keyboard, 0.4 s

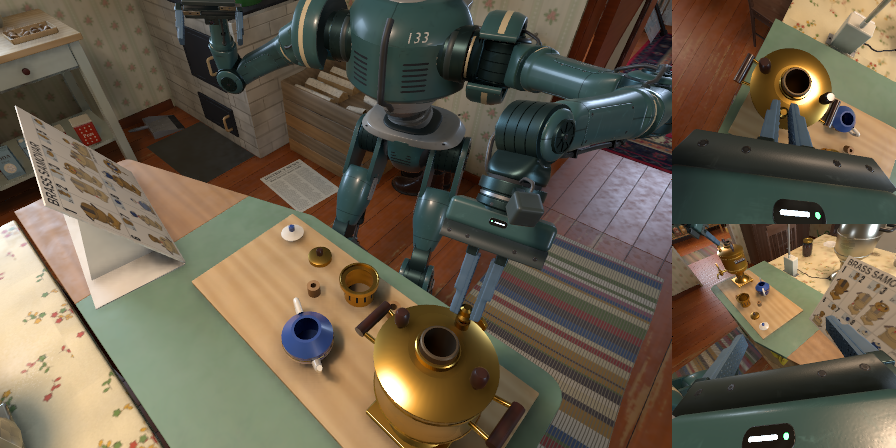R -283 309 884, 11 46 -88, -97 -13 -19, 110. L 139 407 261, -30 81 -51, -86 1 51, 13. Base. Camera 672, -3 71 70, 100 4 0

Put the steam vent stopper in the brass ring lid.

L> f7 x5
